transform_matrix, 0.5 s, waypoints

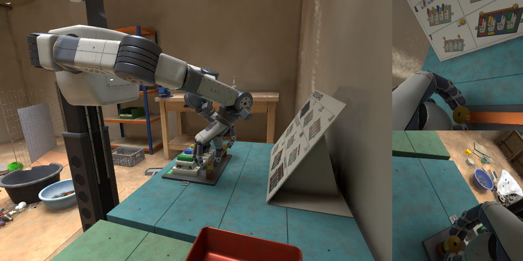R 516 -86 861, 0 0 -100, -81 -58 0, 24, tips 15 27 125, 24 66 126, 6 66 125, -10 40 66, -21 39 60. L 511 112 861, 0 0 -100, -86 -52 0, 25, tips 15 -27 124, 24 -67 125, 6 -67 125, -10 -40 66, -21 -39 60. Base. Camera 734 -684 1138, -38 89 -25, 92 38 -5
right matrix: 0.581 -0.814 -0.004 0.516 -0.814 -0.581 0.005 -0.086 -0.006 0.000 -1.000 0.861; gripper: 0.024; thumb: 0.015 0.027 0.125; index: 0.024 0.066 0.126; middle: 0.006 0.066 0.125; ring: -0.010 0.040 0.066; little: -0.021 0.039 0.060
left matrix: 0.516 -0.856 -0.001 0.511 -0.856 -0.516 -0.002 0.112 0.001 0.002 -1.000 0.861; gripper: 0.025; thumb: 0.015 -0.027 0.124; index: 0.024 -0.067 0.125; middle: 0.006 -0.067 0.125; ring: -0.010 -0.040 0.066; little: -0.021 -0.039 0.060
base: 0.000 0.000 0.000

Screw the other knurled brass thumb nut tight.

right matrix: 0.193 -0.981 -0.001 0.515 -0.981 -0.193 0.005 -0.086 -0.005 0.000 -1.000 0.861; gripper: 0.005; thumb: 0.016 0.046 0.119; index: 0.023 0.054 0.123; middle: 0.006 0.057 0.123; ring: -0.010 0.040 0.063; little: -0.021 0.039 0.057
left matrix: 0.118 -0.993 -0.001 0.511 -0.993 -0.118 -0.003 0.112 0.002 0.002 -1.000 0.861; gripper: 0.007; thumb: 0.016 -0.035 0.123; index: 0.024 -0.061 0.125; middle: 0.006 -0.063 0.124; little: -0.021 -0.039 0.059
